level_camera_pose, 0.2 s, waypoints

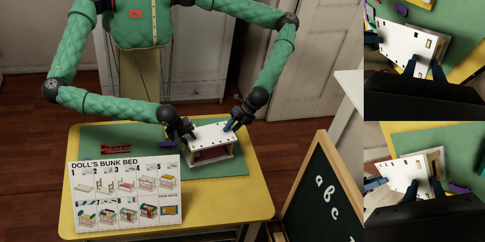R 82 1207 1078, 48 86 16, -81 51 -28, 35. L 265 1208 1142, -51 84 -18, 79 54 27, 37. Base. Camera 1360, 3 71 70, 100 -4 0
R520802519548586516419551472035 L566802536449584482579554527037 B500500500

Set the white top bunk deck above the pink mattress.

R521805520550585518419553473032 L565806535450585482580553527032
